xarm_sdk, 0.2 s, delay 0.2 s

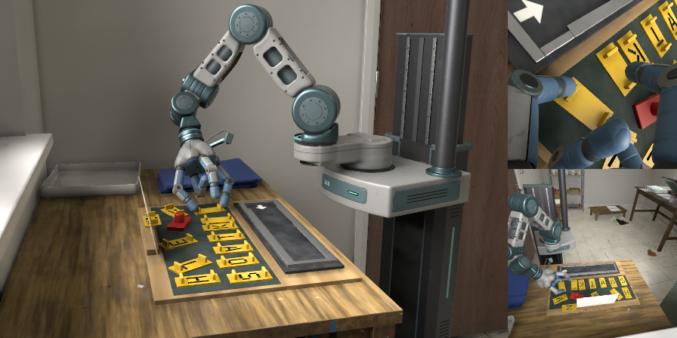R 519 -24 29, 4 62 -78, 100 -7 0, 54, tips 0 -39 158, 62 0 158, 0 34 158, 24 0 98. Camera 1049 1141 425, -48 -85 -24, -87 49 1
arm.set_servo_cartesian([518.6, -24.1, 29.1, -179.9, -38.7, 85.9])
arm.set_gripper_position(284)
arm.move_thumb(0.0, -38.5, 157.8)
arm.move_index(61.9, 0.0, 157.7)
arm.move_middle(0.0, 34.0, 157.8)
arm.move_ring(23.5, 0.0, 98.1)

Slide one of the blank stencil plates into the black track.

arm.set_servo_cartesian([516.6, -22.8, 46.5, -179.9, -38.7, 86.0])
arm.set_gripper_position(206)
arm.move_thumb(0.0, -28.3, 154.7)
arm.move_index(62.1, 0.0, 157.8)
arm.move_middle(0.0, 18.4, 151.9)
arm.move_ring(23.5, 0.0, 98.0)
